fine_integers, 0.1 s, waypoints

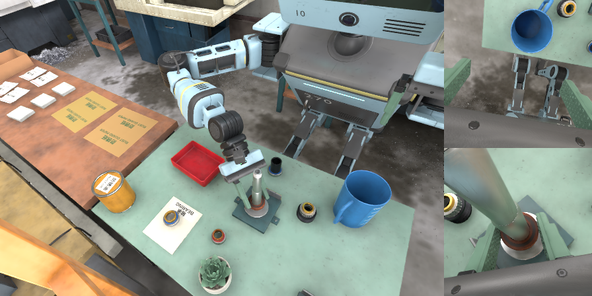R 547 -41 63, 32 65 -69, 88 -47 -3, 44. L 385 199 306, 0 0 -100, 0 -100 0, 110. Base. Camera 823 114 625, -49 -45 -74, -59 80 -9
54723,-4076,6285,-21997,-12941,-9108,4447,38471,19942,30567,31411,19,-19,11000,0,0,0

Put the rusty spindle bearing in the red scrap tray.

54648,-4180,7329,-21898,-13067,-9286,3453,38356,19946,30610,31411,17,1,11000,-1,16,-7
